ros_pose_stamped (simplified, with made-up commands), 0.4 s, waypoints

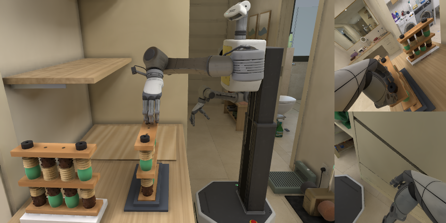R 222 -246 792, -38 0 -93, 93 2 -38, 104, tips 9 -10 133, 25 112 135, 7 113 135, -11 113 131. L 526 575 1117, 0 0 -100, -1 -100 0, 33, tips 15 -26 134, 25 -75 136, 7 -75 136, -11 -76 132. Base. Camera 446 1361 1400, 2 -95 -31, -100 -2 -1
right_pose: {position: {x: 0.2224, y: -0.2458, z: 0.7922}, orientation: {x: -0.688, y: -0.700, z: 0.136, w: 0.135}}
right_gripper: {position: 0.1037}
right_thumb: {thumb_x: 0.0088, thumb_y: -0.0100, thumb_z: 0.1331}
right_index: {index_x: 0.0249, index_y: 0.1123, index_z: 0.1349}
right_middle: {middle_x: 0.0065, middle_y: 0.1127, middle_z: 0.1353}
right_ring: {ring_x: -0.0114, ring_y: 0.1131, ring_z: 0.1313}
left_pose: {position: {x: 0.5260, y: 0.5747, z: 1.1175}, orientation: {x: -1.000, y: 0.004, z: -0.002, w: 0.000}}
left_gripper: {position: 0.0326}
left_thumb: {thumb_x: 0.0146, thumb_y: -0.0261, thumb_z: 0.1340}
left_index: {index_x: 0.0249, index_y: -0.0747, index_z: 0.1358}
left_middle: {middle_x: 0.0068, middle_y: -0.0751, middle_z: 0.1357}
left_ring: {ring_x: -0.0114, ring_y: -0.0759, ring_z: 0.1318}
base: {forward: 0.0000, left: 0.0000, turn_left: 0.000}

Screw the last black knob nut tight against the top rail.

right_pose: {position: {x: 0.2227, y: -0.2460, z: 0.7921}, orientation: {x: -0.688, y: -0.700, z: 0.136, w: 0.135}}
right_index: {index_x: 0.0249, index_y: 0.1122, index_z: 0.1349}
right_middle: {middle_x: 0.0065, middle_y: 0.1127, middle_z: 0.1354}
right_ring: {ring_x: -0.0114, ring_y: 0.1130, ring_z: 0.1314}
left_pose: {position: {x: 0.5250, y: 0.5744, z: 1.1167}, orientation: {x: -0.983, y: 0.182, z: -0.002, w: -0.001}}
left_gripper: {position: 0.0079}
left_thumb: {thumb_x: 0.0161, thumb_y: -0.0358, thumb_z: 0.1337}
left_index: {index_x: 0.0246, index_y: -0.0645, index_z: 0.1349}
left_middle: {middle_x: 0.0068, middle_y: -0.0659, middle_z: 0.1348}
left_ring: {ring_x: -0.0114, ring_y: -0.0656, ring_z: 0.1313}
base: {forward: -0.0001, left: 0.0001, turn_left: 0.000}
